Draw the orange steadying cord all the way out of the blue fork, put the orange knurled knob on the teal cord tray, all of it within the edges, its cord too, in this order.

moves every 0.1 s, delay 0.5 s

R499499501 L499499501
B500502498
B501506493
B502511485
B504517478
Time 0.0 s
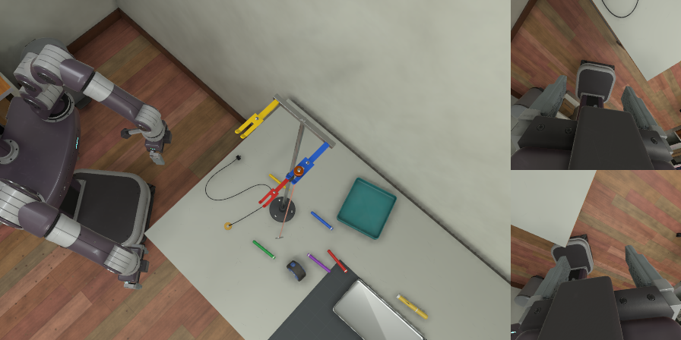C570 R411841291499600501490501401094e356749317 L421839391500600501489501401094e365749414

B505523470
B506528463
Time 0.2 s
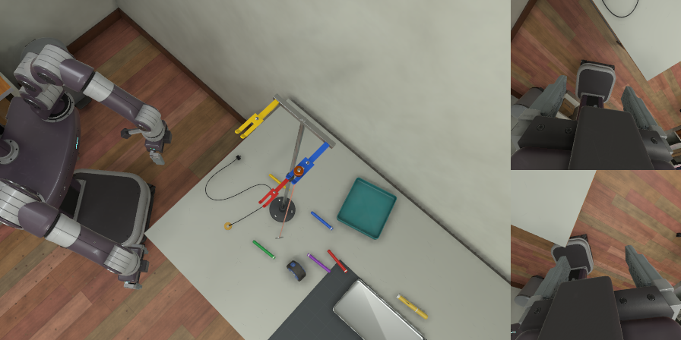C570 R411841291499600501490501401094e356749317 L421839391500600501489501401094e365749414

B508533457
B509538451
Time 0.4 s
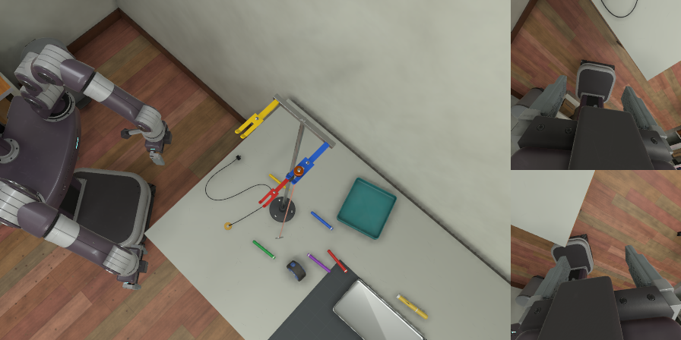C570 R410841290499600501488501401094e356749317 L421839390500600501488501401094e365749414

B510543444
B512546439
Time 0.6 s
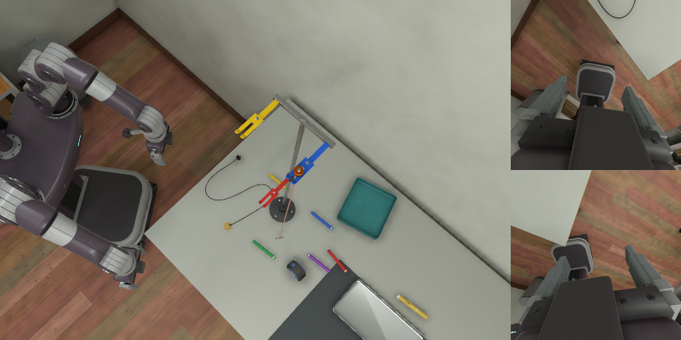C570 R407841290499600501485501401094e355749319 L422839390500600501484501401094e367749416

B513550434
B514554430
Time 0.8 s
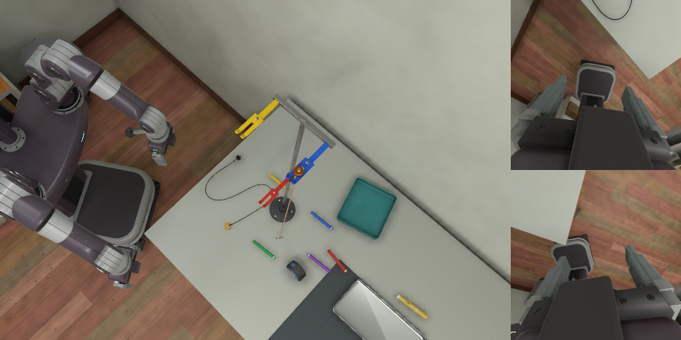C570 R404841291499600501479501402094e353749322 L425839389500600501478501402094e371749418

B515557426
B516559422
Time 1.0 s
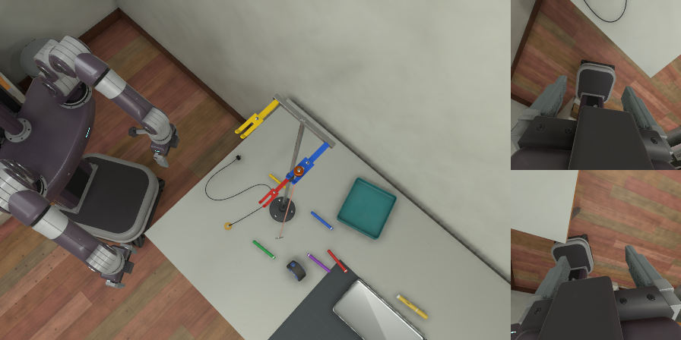C570 R399841292500600501471501404094e351749326 L427839388500600501471501404094e376749421

B516560420
B516562418
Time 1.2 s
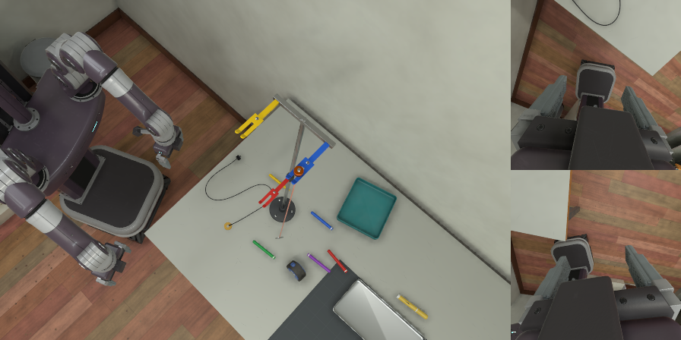C570 R393841293500600501462501407094e349749332 L430839386500600501462501408094e382749424

B517564416
B517564417
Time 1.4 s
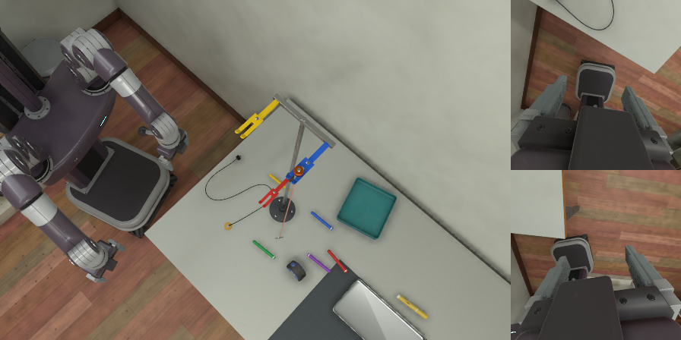C570 R388841295500600501455501411094e347749339 L433839385500600501455501411094e389749426

B517565415
B517563417
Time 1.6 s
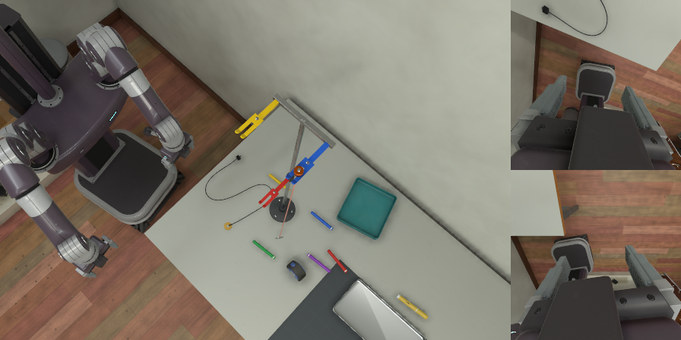C570 R380841299500600501442501418094e345749346 L438839381500600501442501419094e398749428

B517562418
B516560421
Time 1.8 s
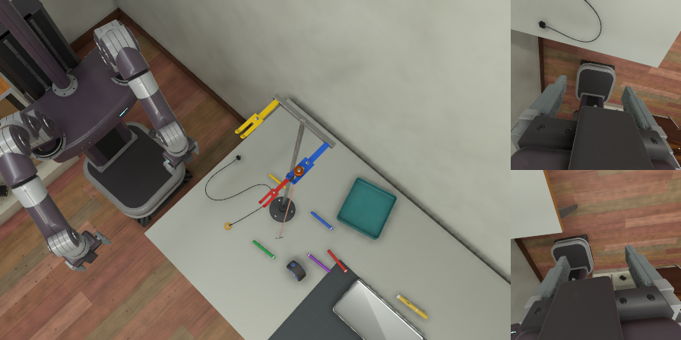C570 R374841302500600501435501424094e345749355 L440839378500600501434501425094e408749429

B516559423
B515556427
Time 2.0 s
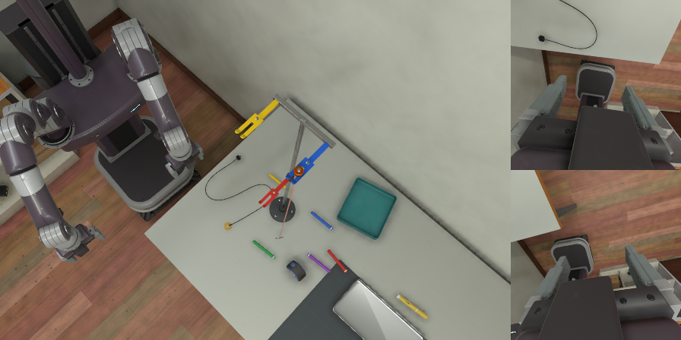C570 R367841309500600501424501435094e346749363 L443839374500600501423501436094e417749429

B514553430
B513550434
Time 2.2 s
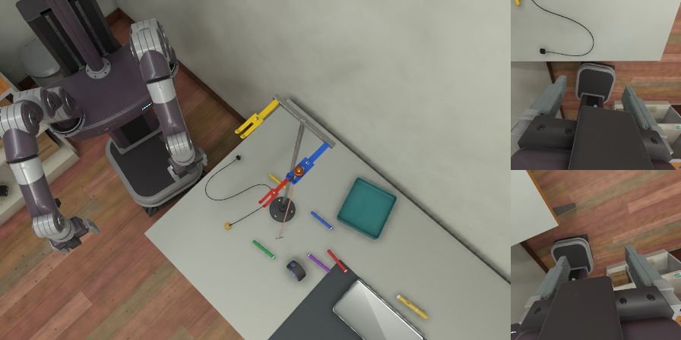C570 R362841315500600501416501446094e347749371 L446839370500600500416501446094e427749428

B511546439
B510541446
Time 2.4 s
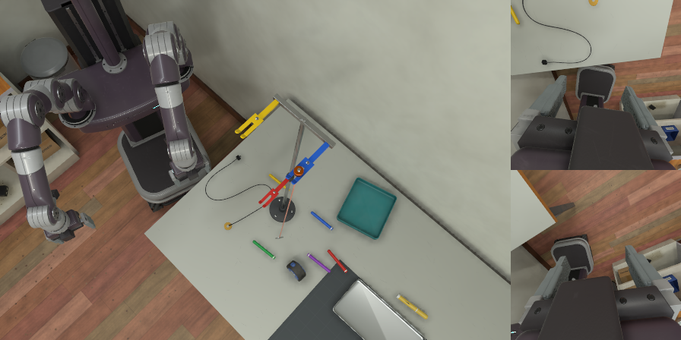C570 R357841321501600501410501456094e350749379 L448839365500600500410501456094e436749426

B509537452
B508533457
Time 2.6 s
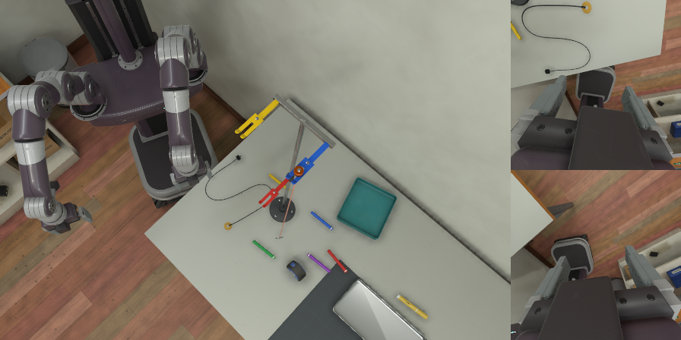C570 R355841325501600501407501464094e353749386 L449839362500600500407501464094e444749422

B506527464
B505522472
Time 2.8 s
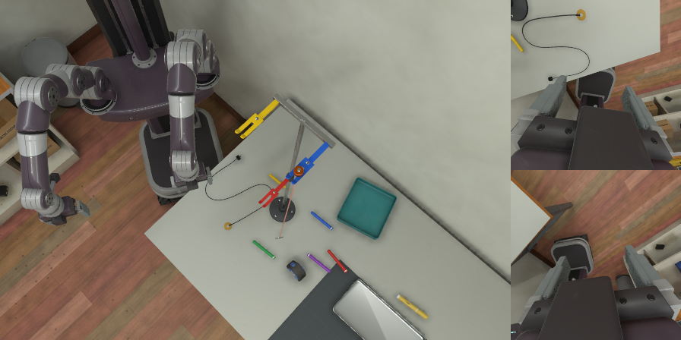C570 R353841331501600501404501473094e357749391 L449839359501600500404501474094e450749419

B503517479
B502510486
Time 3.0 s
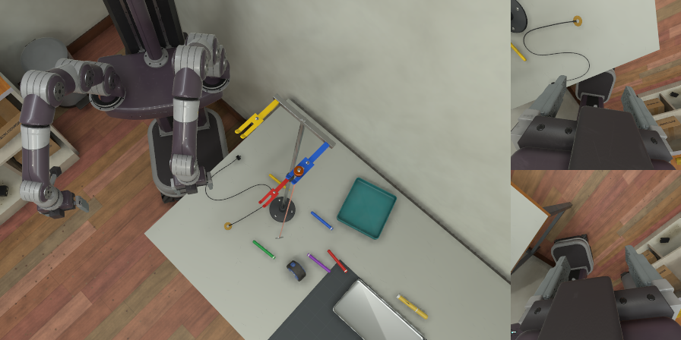C570 R351841337501600501401501483094e360749396 L450839355501600500401501484094e455749415

hold
hold
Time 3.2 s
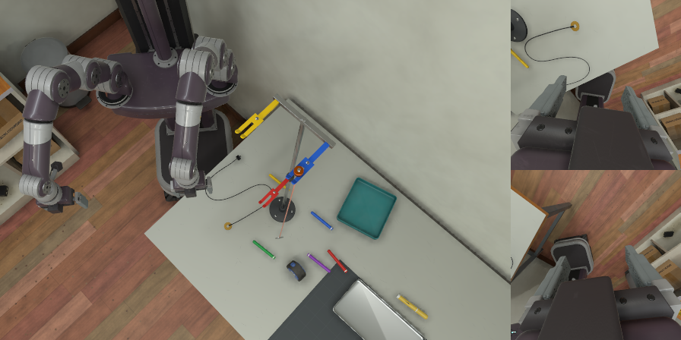C570 R350841340501600501401501488094e363749399 L450839353501600500401501488094e460749412

hold
hold
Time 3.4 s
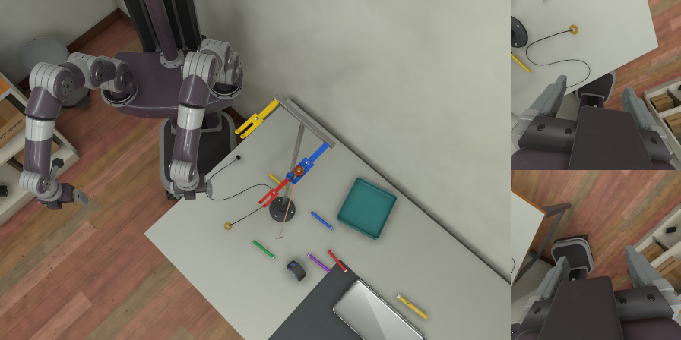C570 R349841344501600501400501493094e365749401 L450839351501600500400501494094e462749410

hold
hold
